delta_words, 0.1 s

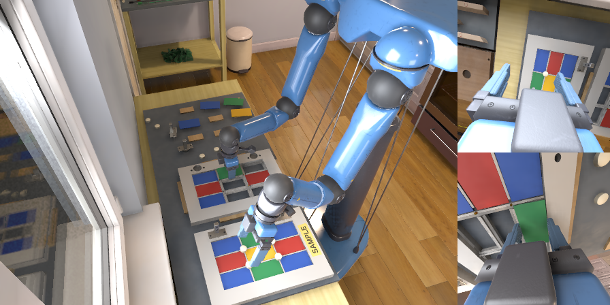R -13 1105 960, -1 99 14, -27 -14 95, 54. L 44 914 502, -32 92 -23, -29 14 95, 94. Base. Camera 1152, -1 72 69, 100 1 0

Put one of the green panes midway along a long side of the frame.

R left 1 down 2 tipnear 3 close 10 L right 0 B500500500
